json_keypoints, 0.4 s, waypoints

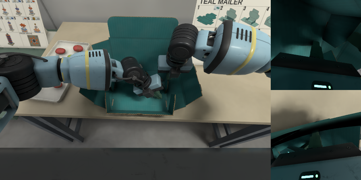R 527 -142 868, 22 -6 -97, -5 -100 5, 0. L 473 -105 795, -1 -58 -81, -3 -81 58, 0. Base. Camera 183 1 1294, 54 0 -84, 0 -100 0
{"right": {"points": [500.8, -134.1, 984.7, 527.3, -131.6, 867.3, 526.3, -151.6, 868.4]}, "left": {"points": [474.9, -35.3, 893.0, 472.8, -113.1, 801.1, 473.5, -96.9, 789.5]}, "base": [0.0, 0.0, 0.000]}

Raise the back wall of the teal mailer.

{"right": {"points": [496.7, -132.0, 975.0, 522.4, -128.5, 857.4, 521.4, -148.8, 858.3]}, "left": {"points": [474.6, -36.6, 881.4, 471.7, -113.1, 788.5, 472.3, -96.3, 776.9]}, "base": [0.1, 0.1, 0.000]}
